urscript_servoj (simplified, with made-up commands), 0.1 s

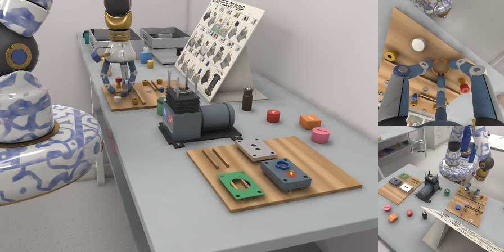R joints -28 28 27 117 -20 39 -28, 317 314 23, 0 1 -100, -10 99 1, 37, tips 0 -27 147, 23 13 147, -23 13 147. Torso joints 541. Base. Camera 167 -825 406, 28 87 -40, 96 -29 3
servoj([-0.4857, 0.4926, 0.4776, 2.0400, -0.3521, 0.6797, -0.4807])
rq_move(188)
set_thumb([0.000, -0.027, 0.147])
set_index([0.023, 0.013, 0.147])
set_middle([-0.023, 0.013, 0.147])
set_torso([0.541])
set_base([0.000, 0.000, 0.0000])

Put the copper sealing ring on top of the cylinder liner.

servoj([-0.4870, 0.4948, 0.4762, 2.0401, -0.3539, 0.6773, -0.4793])
rq_move(198)
set_thumb([0.000, -0.022, 0.147])
set_index([0.018, 0.011, 0.147])
set_middle([-0.018, 0.010, 0.147])
set_base([0.000, 0.000, -0.0005])
